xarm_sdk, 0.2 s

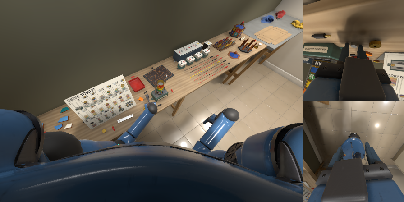R 316 -416 99, 0 0 -100, -64 -76 0, 69. L 515 41 21, 58 13 -80, -22 98 -1, 29. Base. Camera 95 3 840, 48 2 -87, 5 -100 0
right.set_servo_cartesian([316.0, -415.6, 98.8, 179.9, 0.1, -40.2])
right.set_gripper_position(621)
left.set_servo_cartesian([515.1, 41.1, 20.9, -179.6, 36.8, -167.0])
left.set_gripper_position(258)
base.move(0.0, 0.0, 0.0)

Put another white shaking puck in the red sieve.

right.set_servo_cartesian([316.2, -415.6, 98.7, 179.9, 0.1, -40.2])
left.set_servo_cartesian([515.4, 40.4, 19.5, -179.9, 23.6, -167.4])
